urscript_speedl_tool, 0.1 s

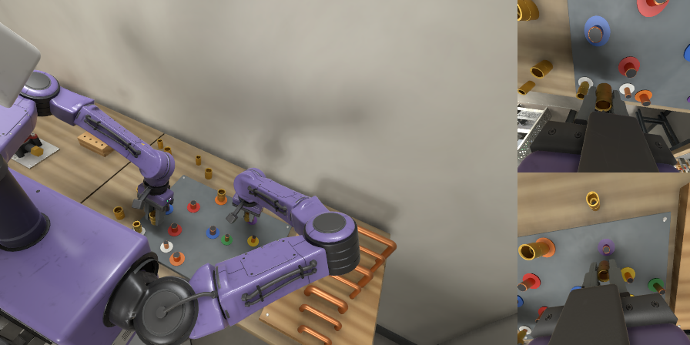R 75 810 554, 7 98 16, 92 0 -40, 21. L -222 794 507, -11 98 -18, 88 1 -47, 28. Base. Camera 1741, 10 73 68, 99 -14 0

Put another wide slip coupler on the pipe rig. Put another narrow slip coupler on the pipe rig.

speedl(in_tool([-0.103, 0.103, -0.023, 0.00, 0.00, 0.00]), a=5) # right
rq_move(255) # right
speedl(in_tool([0.057, 0.111, 0.011, 0.01, 0.07, -0.17]), a=5) # left
rq_move(255) # left
set_base([0.000, 0.000, 0.00])
